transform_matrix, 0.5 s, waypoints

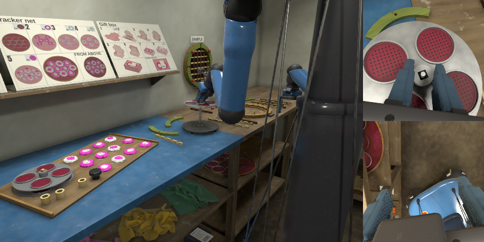R 572 -187 857, 0 0 -100, -42 -91 0, 94. L 577 308 934, 59 31 -74, 46 -89 0, 27. Base. Camera -789 405 1233, 95 1 -30, 0 -100 -1
right matrix: 0.906 -0.422 0.003 0.572 -0.422 -0.906 0.002 -0.187 0.002 -0.003 -1.000 0.857; gripper: 0.094
left matrix: 0.662 0.460 0.592 0.577 0.339 -0.888 0.311 0.308 0.668 -0.005 -0.744 0.934; gripper: 0.027
base: 0.000 0.000 0.000

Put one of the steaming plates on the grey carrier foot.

left matrix: 0.661 0.460 0.593 0.577 0.339 -0.888 0.312 0.308 0.669 -0.005 -0.743 0.864; gripper: 0.019
